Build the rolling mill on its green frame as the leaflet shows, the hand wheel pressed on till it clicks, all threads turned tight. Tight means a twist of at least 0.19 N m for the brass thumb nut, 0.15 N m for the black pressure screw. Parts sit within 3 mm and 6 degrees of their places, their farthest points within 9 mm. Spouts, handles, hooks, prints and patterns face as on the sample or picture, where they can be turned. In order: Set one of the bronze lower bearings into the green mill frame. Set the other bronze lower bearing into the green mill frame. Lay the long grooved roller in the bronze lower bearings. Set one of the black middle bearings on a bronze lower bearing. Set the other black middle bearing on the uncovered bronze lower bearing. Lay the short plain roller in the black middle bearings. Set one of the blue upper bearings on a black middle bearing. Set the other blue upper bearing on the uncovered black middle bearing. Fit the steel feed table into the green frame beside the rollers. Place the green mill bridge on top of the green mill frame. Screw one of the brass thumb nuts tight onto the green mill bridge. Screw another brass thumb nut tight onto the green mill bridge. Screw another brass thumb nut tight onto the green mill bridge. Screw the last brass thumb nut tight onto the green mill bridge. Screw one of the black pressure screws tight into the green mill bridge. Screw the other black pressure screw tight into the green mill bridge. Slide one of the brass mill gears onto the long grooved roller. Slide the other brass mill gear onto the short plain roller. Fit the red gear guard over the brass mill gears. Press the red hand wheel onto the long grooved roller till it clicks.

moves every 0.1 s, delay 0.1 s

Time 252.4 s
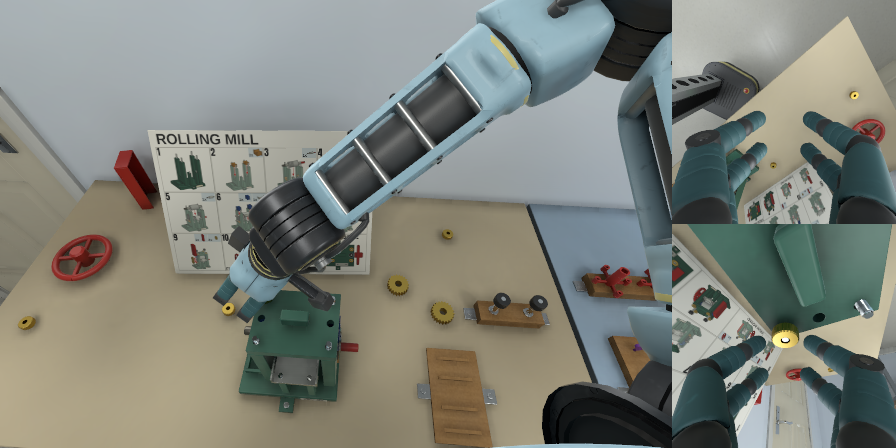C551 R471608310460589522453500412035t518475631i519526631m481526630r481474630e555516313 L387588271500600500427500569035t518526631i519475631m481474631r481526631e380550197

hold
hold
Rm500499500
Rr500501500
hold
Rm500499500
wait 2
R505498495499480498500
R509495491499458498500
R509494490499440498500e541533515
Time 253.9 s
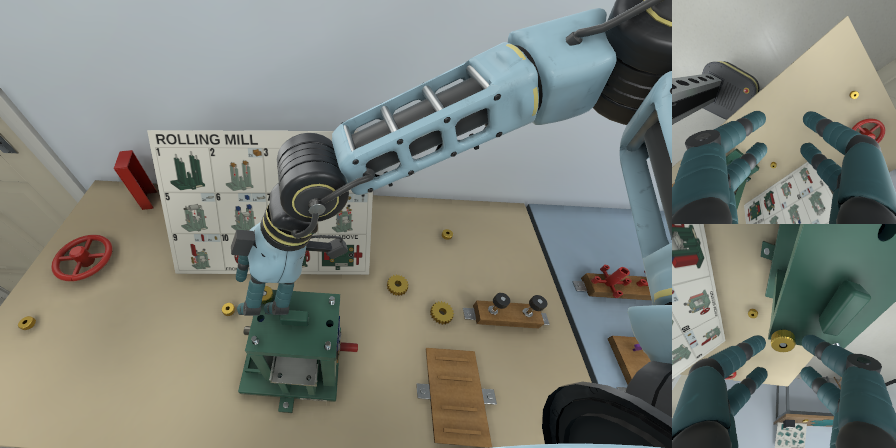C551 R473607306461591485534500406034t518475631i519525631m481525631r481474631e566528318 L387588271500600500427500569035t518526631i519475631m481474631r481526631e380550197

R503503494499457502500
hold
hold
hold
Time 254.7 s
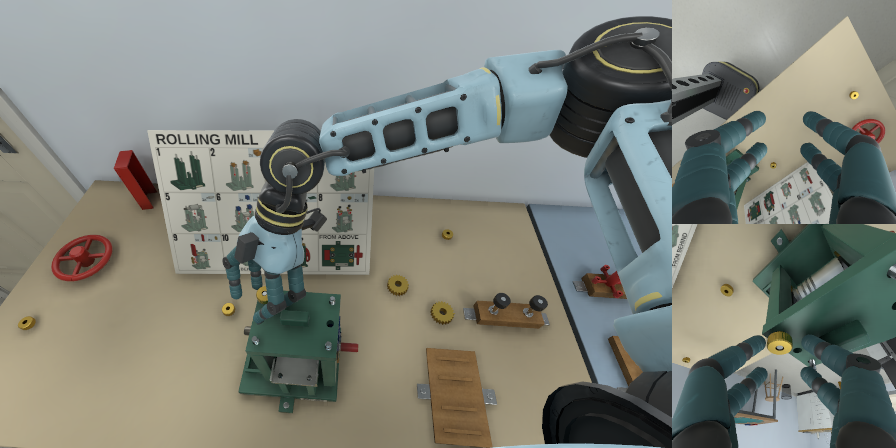C551 R474608304471590468574500432034t518475631i519525631m481525631r481474631e564539321 L387588271500600500427500569035t518526631i519475631m481474631r481526631e380550197

R499499500500501501500
R497498501
hold
hold
R500500499
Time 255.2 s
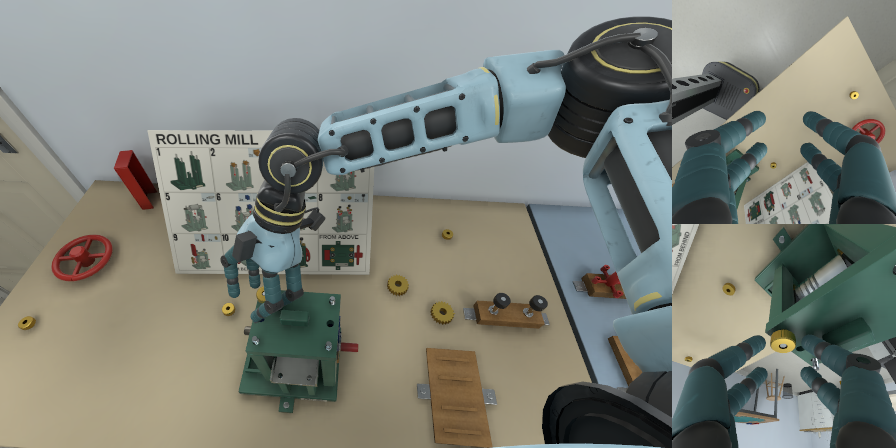C551 R473608305470590468573500432034t518475631i519525631m481525631r481474631e564539321 L387588271500600500427500569035t518526631i519475631m481474631r481526631e380550197

hold
hold
Rt500506500i500494500m500494500r500505500
R502500499500500499500t500513500i500488500m500488500r500511500
Rm500488500r500511500
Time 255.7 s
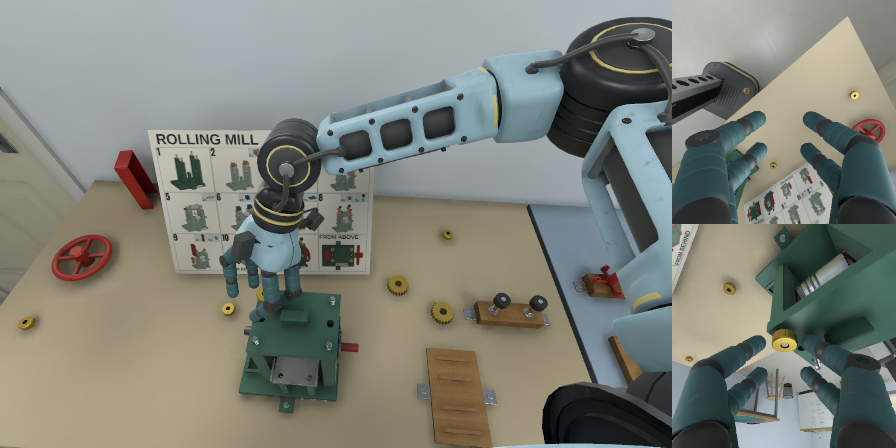C551 R473608305470590468573500432032t518476631i519524631m481524631r481475631e564539321 L387588271500600500427500569035t518526631i519475631m481474631r481526631e380550197

Rt500506500i500494500m500495500r500506501
Rt500500499i500500499m500496500r500504500
Rt500510496i500487495m500491497r500508497
Rt500522490i500469485m500474487r500525487
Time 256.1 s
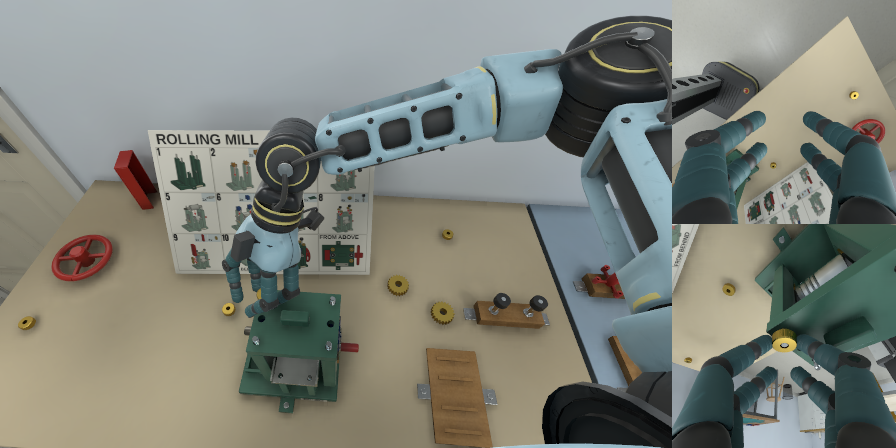C551 R473608305471590468573499432020t518482632i519519632m481514631r481485631e564539321 L387588271500600500427500569035t518526631i519475631m481474631r481526631e380550197

Rt500531483i500457472m500464474r500536475
Rm500471478r500529479
Rt500528485i500461475m500475482r500525483
Rt500526486i500462476m500477483r500524484
Rt500526487i500462477m500477484r500523485
Ri500463478m500478485
hold
R501499500501502500500t500525487r500522485
R501499500501508501500i500464479r500522486
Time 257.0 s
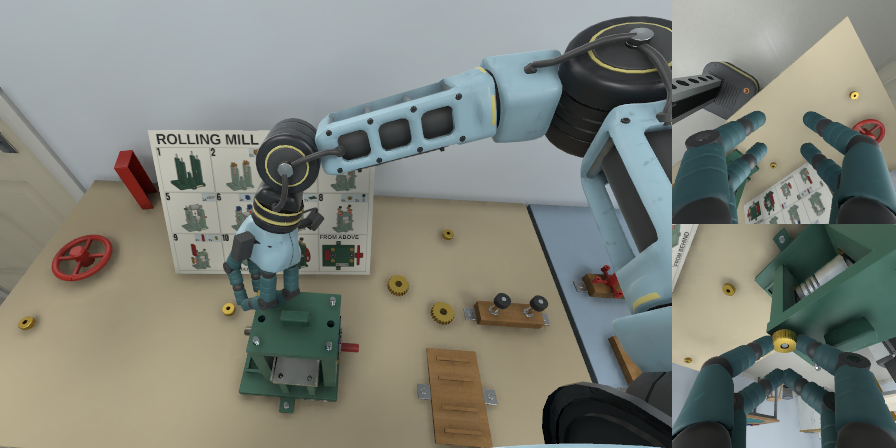C551 R473608305471590468573499432016t518485631i519517631m481504627r481494627e564539321 L387588271500600500427500569035t518526631i519475631m481474631r481526631e380550197

R501499500500513501500t500525488m500479486
R501499500500512501500
R501499500500508500500
hold
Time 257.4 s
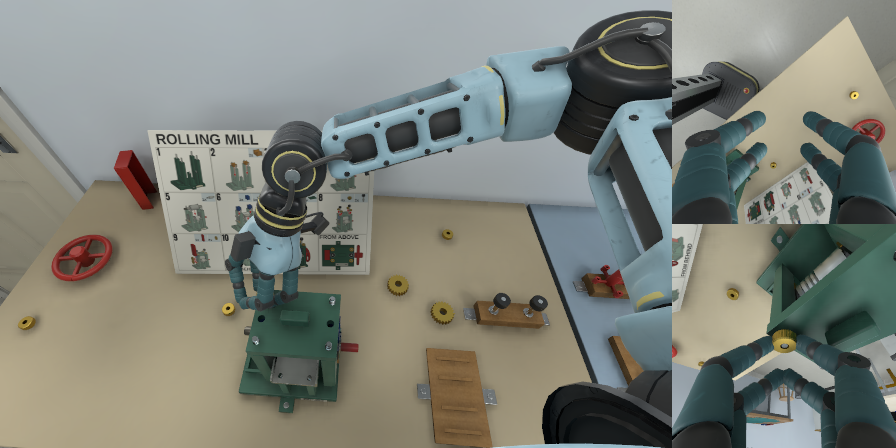C551 R473608305467590471565500424016t517484631i519517631m481504627r481494627e565538321 L387588271500600500427500569035t518526631i519475631m481474631r481526631e380550197

hold
Rt501524488r500521487
hold
Ri500465480m500480487
hold
R501499499500502500500
R501499500500507500500
R501499500500512500500
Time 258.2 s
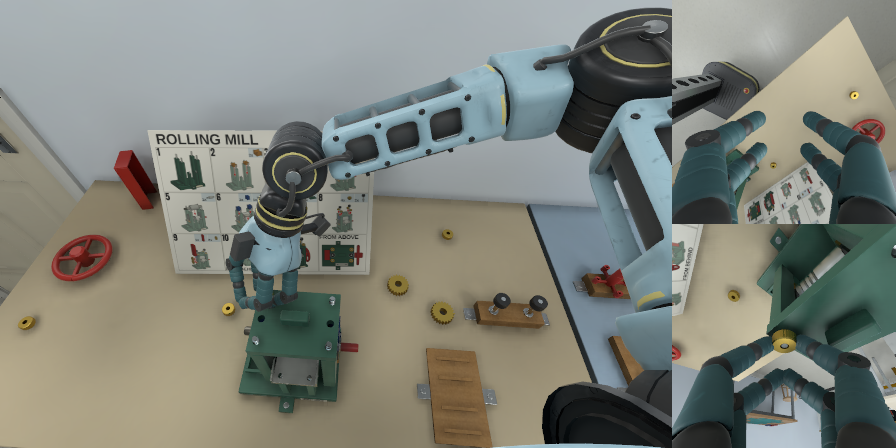C551 R473608305467590472564500423016t517484631i519517631m481504627r481494627e565537321 L387588271500600500427500569035t518526631i519475631m481474631r481526631e380550197

R501499500500511501500
hold
R501499500500504500500
Rt502525488i499465480
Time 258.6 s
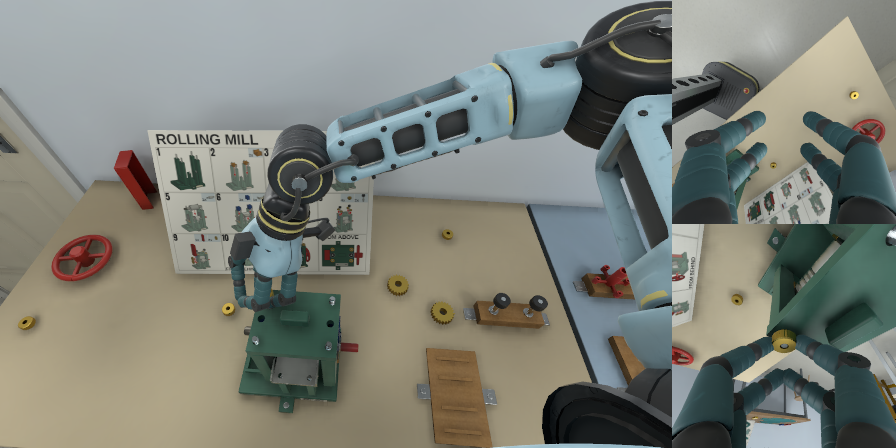C551 R472608305464590475556500417017t517484631i519517631m481504627r481494627e566536320 L387588271500600500427500569035t518526631i519475631m481474631r481526631e380550197

Ri499465480
Ri499465480
Ri498465480
Rt502524488i498465480r500520487
Rt501519492i499473487m500485491r500516491
Rt500507498i499490497m500495498r500505498
Rt500499500i500501500m500501500r500499500
Rt500497500i500503500m500503500r500497500
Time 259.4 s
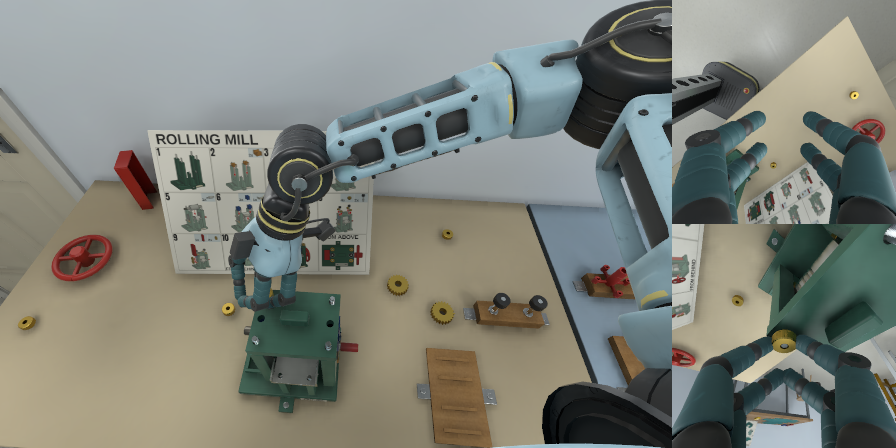C551 R472608306464590475555499416018t517483632i519518631m481505628r481493628e565536321 L387588271500600500427500569035t518526631i519475631m481474631r481526631e380550197

Rt500495500i500505500m500504500r500495500
Rt501491499i500509499m500514502r500488502
Rt501493500m500515503r500487503
Rt501497500i500503500m500513503r500488503
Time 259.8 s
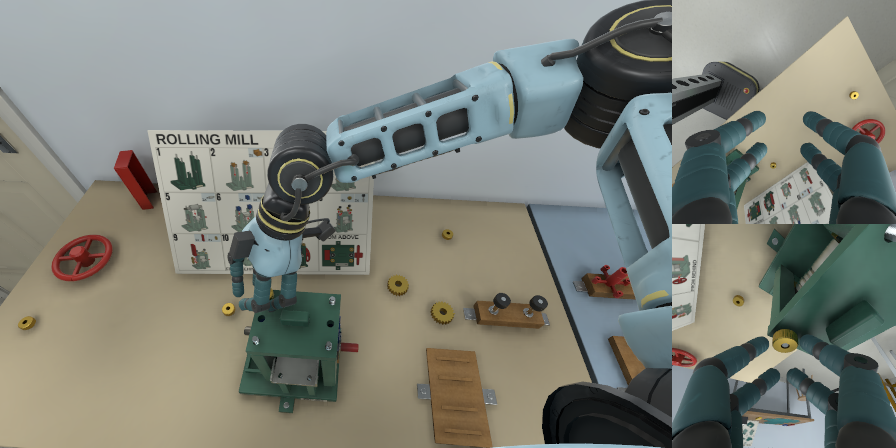C551 R472608306464590476554499416032t517476631i519525631m481513629r481486629e566535320 L387588271500600500427500569035t518526631i519475631m481474631r481526631e380550197

Rt501500500m500508502
Ri500499501m500505501r500495501
Ri500499500
Ri500499500
R501500499
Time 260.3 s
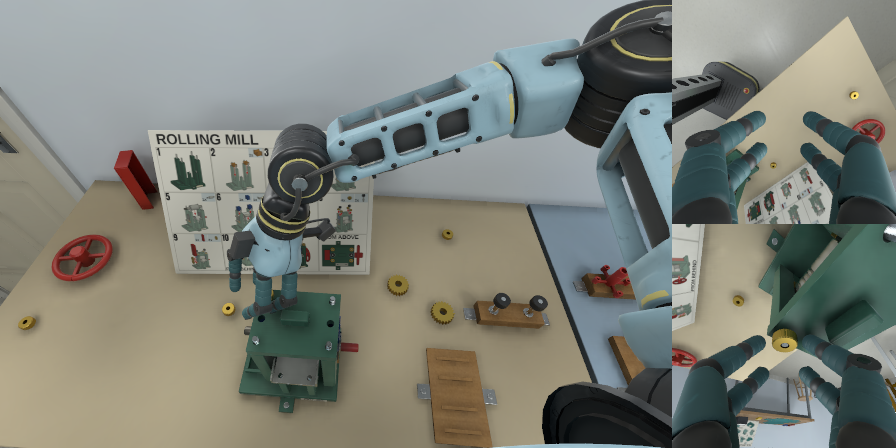C551 R472608306464590476554499416034t518475631i519525631m481524631r481475631e566535320 L387588271500600500427500569035t518526631i519475631m481474631r481526631e380550197

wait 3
R502488499t500499500i500501500m500502500r500499500 L495509507502496500500
R506477500501501500500 L488521516505492499500
R522467503501505497500m500501500 L479535527508487498500
R541464507500508494500r500499500 L472545535511484498500
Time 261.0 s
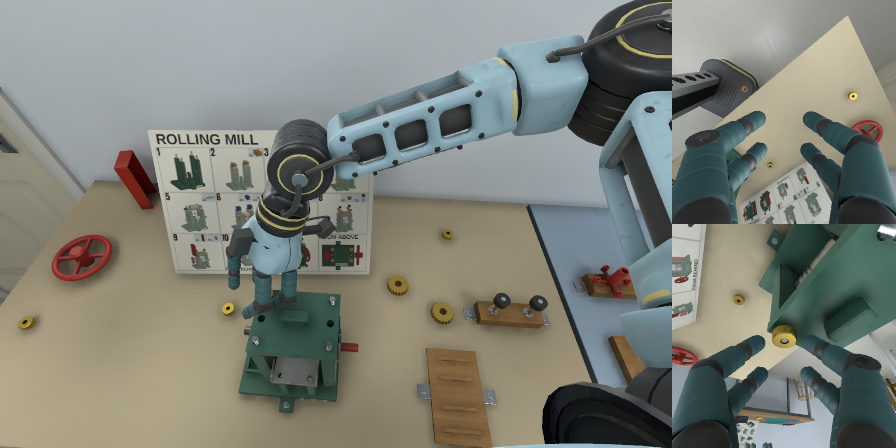C551 R473605306464590476554500416035t519474631i519525631m481526631r481475631e566534320 L385590273501600501425500566035t518526631i519475631m481474631r481526631e380550198

R558465510500512492500e550480480 L469551540513481498500
R569469512500514490500e557483474 L467554543514480498500
R575474513500515489500e559489470 L467555543514480497500
R578478513500516488500 L465555543514480496500
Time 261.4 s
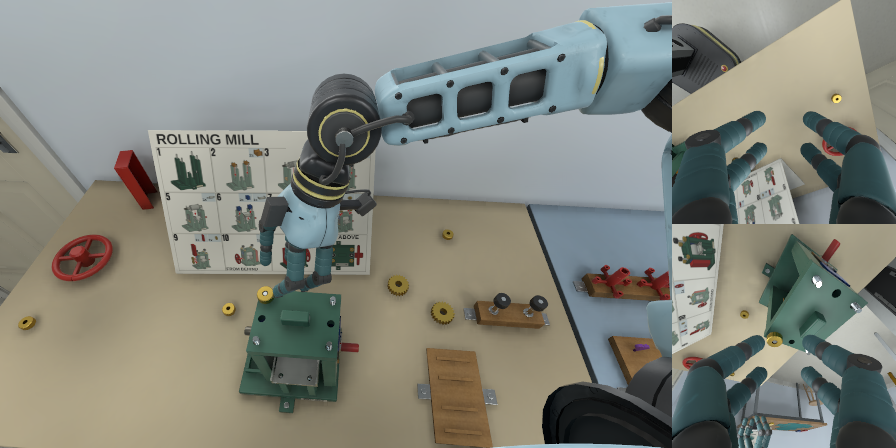C551 R488594309467593481544497410035t519474631i519526631m481526631r481474631e581528315 L376606286503599513414496551035t518526631i519475631m481474631r481526631e379551202

R579484514500516488500 L465556543514480496500
R580489514500517488500 L465556543514480495500
R581494514500517489500 L465556543514480495500
R581497514501517489500 L466554543514480494500
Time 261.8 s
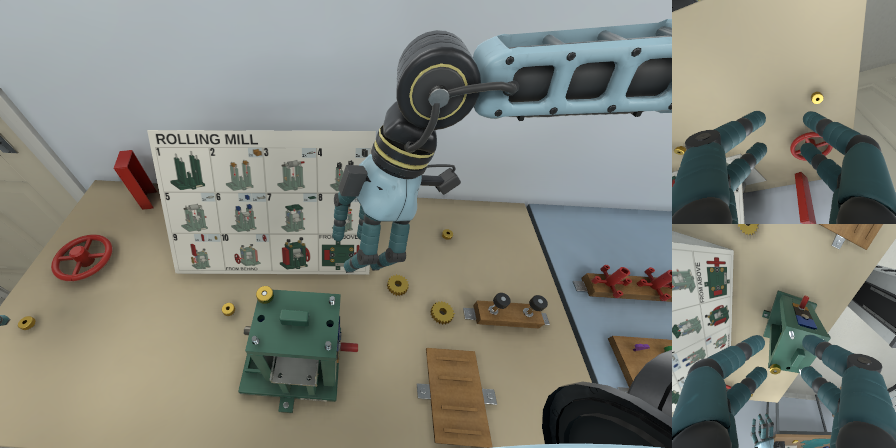C551 R512588314475596487527493404035t519474631i519526631m481526631r481474631e600529304 L365623300504596527405495531035t518526631i519475631m481474631r481526631e377553211

R582499514502517489500 L469548538513482495500
R582500514502517489500 L474540531511485496500
R581501514502517489500 L483526520508490498500
R581501513502517489500 L491514510
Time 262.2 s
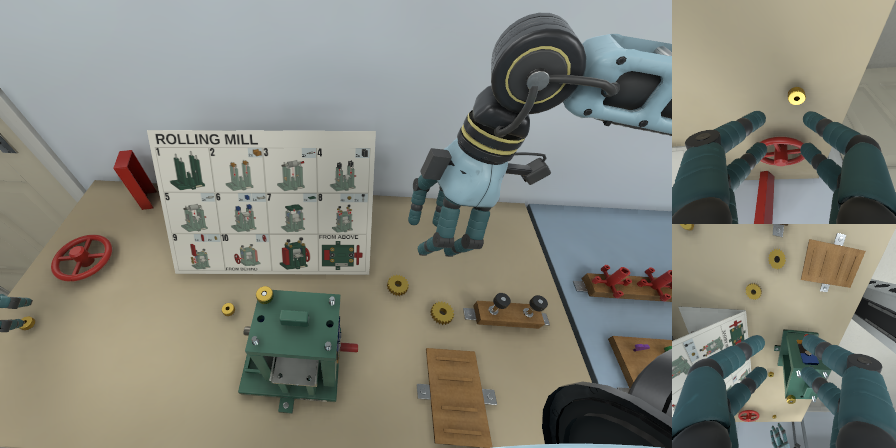C551 R537588320483598492507494400035t519474631i519526631m481526631r481474631e615539290 L354639312504592540401500512035t518526631i519475631m481474631r481526631e376558224

R581501513503517489500
R580501513503517489500
R572501512503515490500e509530470
R560501510503513492500
